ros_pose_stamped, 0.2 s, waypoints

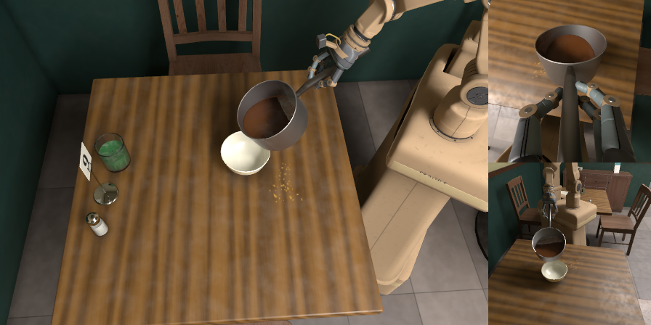R 168 -337 277, 37 -38 -84, -69 -72 2, 9, tips 0 -13 122, 10 14 123, -10 5 123. Camera 857 -145 1032, -45 -26 -86, -50 86 0
pose: {position: {x: 0.1682, y: -0.3375, z: 0.2775}, orientation: {x: 0.892, y: -0.357, z: 0.255, w: 0.113}}
gripper: {position: 0.0085}
thumb: {thumb_x: 0.0000, thumb_y: -0.0132, thumb_z: 0.1217}
index: {index_x: 0.0097, index_y: 0.0145, index_z: 0.1228}
middle: {middle_x: -0.0097, middle_y: 0.0050, middle_z: 0.1226}

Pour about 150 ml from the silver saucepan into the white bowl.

pose: {position: {x: 0.1786, y: -0.3262, z: 0.2821}, orientation: {x: 0.892, y: -0.362, z: 0.250, w: 0.109}}
gripper: {position: 0.0000}
thumb: {thumb_x: 0.0000, thumb_y: 0.0092, thumb_z: 0.1088}
index: {index_x: 0.0097, index_y: -0.0047, index_z: 0.1143}
middle: {middle_x: -0.0097, middle_y: -0.0106, middle_z: 0.1137}
